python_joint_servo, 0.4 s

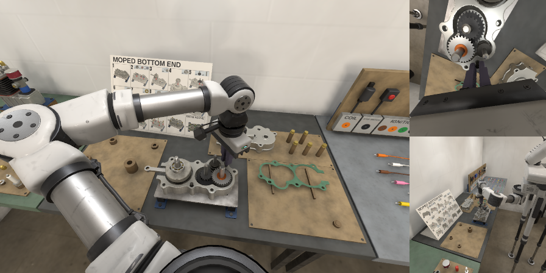R joints -64 105 82 128 73 87 -14, 604 -15 941, -1 0 -100, 77 64 -1, 8. Torso joints 594. Base. Camera 251 10 1388, 70 8 -71, 12 -99 0
arm.servo_j([-1.119, 1.839, 1.430, 2.240, 1.266, 1.519, -0.248])
arm.gripper.move(0.008)
torso.move(0.594)
base.move(0.000, 0.000, 0.000)

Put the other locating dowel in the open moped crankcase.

arm.servo_j([-1.113, 1.835, 1.443, 2.243, 1.277, 1.511, -0.254])
arm.gripper.move(0.000)
